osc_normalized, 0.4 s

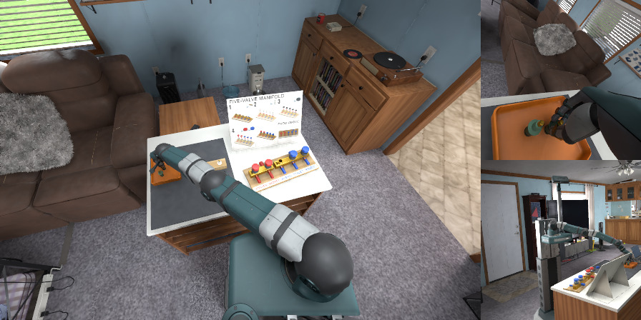R 565 592 870, 0 0 -100, 66 75 0, 7, tips 16 35 125, 24 56 125, 6 58 125. Base. Head 0 56. Camera 11 173 1744, 56 0 -83, 0 -100 0

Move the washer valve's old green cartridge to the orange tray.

[0.005, -0.003, 0.001, 0.001, 0.005, -0.005, 0.44, 0.000, -0.043, 0.002, -0.006, 0.065, -0.001, 0.006, 0.058, -0.001, 0.000, 0.000, 0.000, 0.000, 0.000]
